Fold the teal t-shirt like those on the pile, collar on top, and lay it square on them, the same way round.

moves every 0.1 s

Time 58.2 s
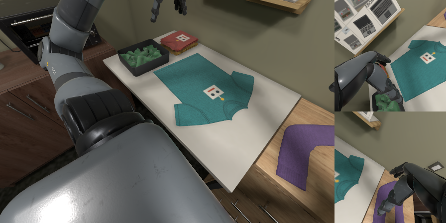C556 R591538300500600500582500557096t517487622i529606624m506607625r482607621e605515208 L502536377500600500419500442096t517513622i529394623m506393625r482393621e423550336 E554556

hold
R500498500 L500498500
R500494500e500494500 L500494500e500494500
R500488500e500488500 L500488500e500488500
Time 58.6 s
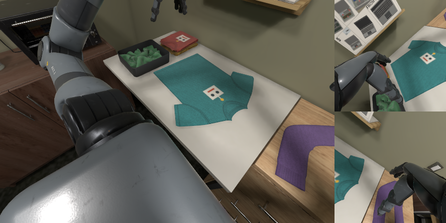C556 R591538300500600500582500557096t517487622i529606624m506607625r482607621e605516208 L502536377500600500419500442096t517513622i529394623m506393625r482393621e423551336 E554556

R500483499e500483500 L500483499e500483500
R500478499e500480500 L500478499e501479501
R500474500e499477500 L500474500e501476501
R500477500e499478500 L500477500e501478501
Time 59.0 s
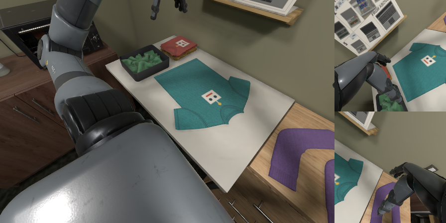C556 R591536300500600500582500557096t517487622i529606624m506607625r482607621e605515208 L502534377500600500419500442096t517513622i529394623m506393625r482393621e423550336 E554556

R500480500e500481500 L500480500e500481500
R500480500e500481500 L500480500e500481500
R500481500e500481500 L500481500e500481500
R500482500e500481500 L500482499e499482499
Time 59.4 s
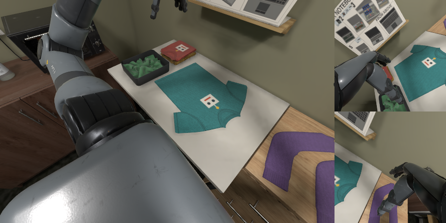C556 R591536300500600500582500557096t517487622i529606624m506607625r482607621e605515208 L502534377500600500419500442096t517513622i529394623m506393625r482393621e423550336 E554556

R500482500e501481500 L500483499e499482499
R500479499e500480500 L500480500e500480500
R500480499e500480500 L500479500e500480500
R500480500e500480500 L500480500e500480500
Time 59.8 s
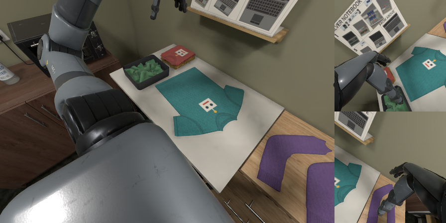C556 R591536300500600500582500557096t517487622i529606624m506607625r482607621e605515208 L502534377500600500419500442096t517513622i529394623m506393625r482393621e423550336 E554556

R500480500e500480500 L500480500e500480500
R500481500e500480500 L500481500e500481500
R500480500e500480500 L500480500e500480500
R500480500e500480500 L500480500e500480500
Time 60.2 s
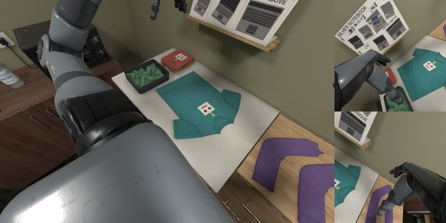C556 R591536300500600500582500557096t517487622i529606624m506607625r482607621e605515208 L502534377500600500419500442096t517513622i529394623m506393625r482393621e423550336 E554556

R500480500e500480500 L500480499e500481500
R500482499e501481500 L500482499e499482499
R500485499e501482499 L500485500e498483498
R500492500e501488499 L500491500e498489498
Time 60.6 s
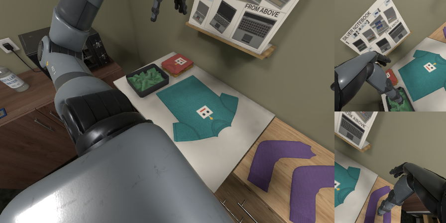C556 R591537300500600500582500557096t517487622i529606624m506607625r482607621e605515208 L502536377500600500419500442096t517513622i529394623m506393625r482393621e423550336 E554556

hold
R500499500
R500499500
L500499500
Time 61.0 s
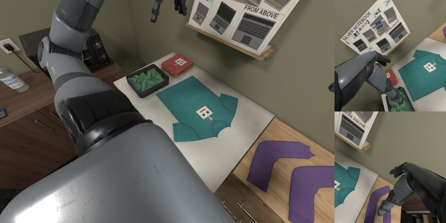C556 R591538300500600500582500557096t517487622i529606624m506607625r482607621e605515207 L502536377500600500419500442096t517513622i529394623m506393625r482393621e423550335 E554556

hold
hold
L501501500
L503505502499499500500
L506510503499498500500e503505502
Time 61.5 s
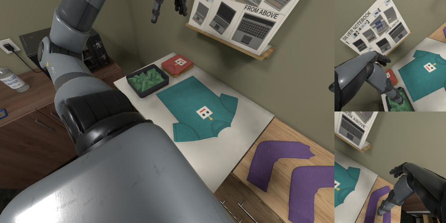C556 R591538300500600500582500557096t517487622i529606624m506607625r482607621e605515208 L502537377500600499419499441096t517513622i529394623m506393625r482393621e423551336 E554556

L509514503498497501500e507507505
L513519503498496501500e509509506
L517523503498496501500e509511506
L521527502497496501500e511512507
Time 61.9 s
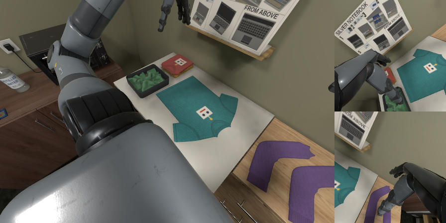C556 R591538300500600500582500557096t517487622i529606624m506607625r482607621e605515208 L506544378499600496422497438096t517513622i529394623m506393625r482393621e426555338 E554556

L525529500497496501500e512513507
L528531498498496501500e515514508
L532533494499497501500e516515508
L536533490499498501500e519516509
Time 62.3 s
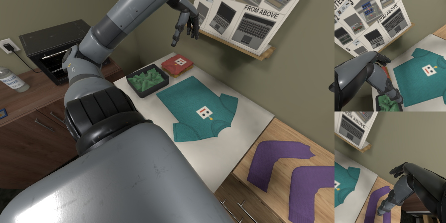C556 R591538300500600500582500557096t517487622i529606624m506607625r482607621e605515208 L519559377497600492426492433096t517513622i529394623m506393625r482393621e432560341 E554556

L539532485e521516509
L540531481e521515508
L541530477e524514508
L540527473501501500500e525513508
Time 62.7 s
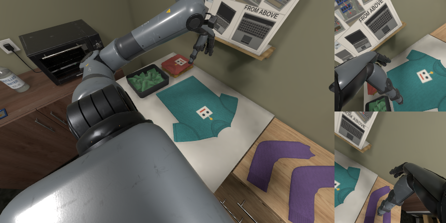C556 R591538300500600500582500557096t517487622i529606624m506607625r482607621e605515208 L537573370496600492427491432096t517513622i529394623m506393625r482393621e442566345 E554556

L539524469502503499500e525512507
L538521467502504499500e524509507
L535519466502504498500
L530516466502504498500
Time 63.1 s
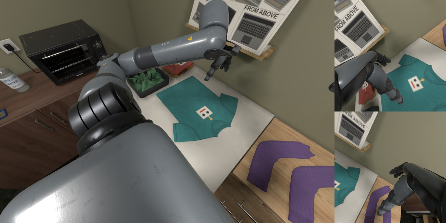C556 R591538300500600500582500557096t517487622i529606624m506607625r482607621e605515208 L551581358496600495424493435096t517513622i529394623m506393625r482393621e453570348 E554556

L525513467502504498500
L522511470502505498500e516502504
L518509473502504498500e515501503
L513507478501503498500e511501502
